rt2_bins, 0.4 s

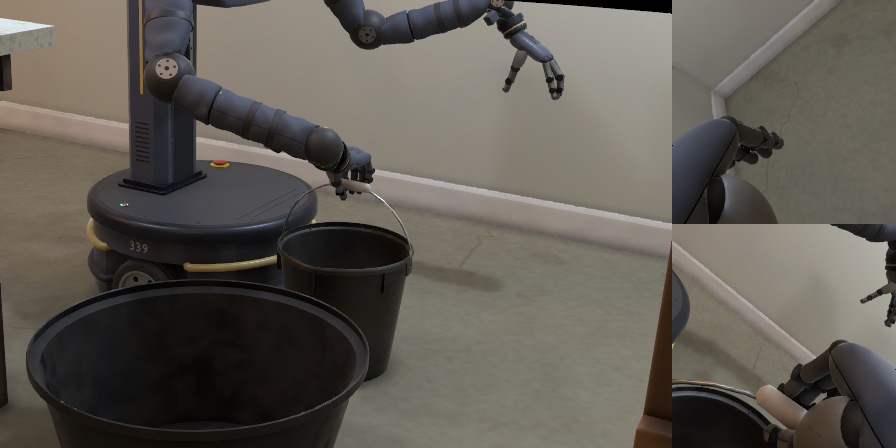R 428 -142 376, -4 42 -91, -8 90 42, 6, tips 15 36 124, 21 58 125, 4 56 125, -12 55 122, -28 58 109. L 635 408 513, 0 0 -100, -100 0 0, 96, tips 15 12 123, 21 -106 124, 4 -106 125, -13 -107 122, -28 -104 102. Camera 1278 -1957 1007, -41 85 -33, 89 45 5

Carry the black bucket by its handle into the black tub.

0 128 128 150 128 128 128 255 128 131 127 128 124 128 128 125 128 128 126 128 128 127 128 128 128 128 128 128 128 0 128 128 128 128 128 128 128 128 128 128 128 128 128 128 128
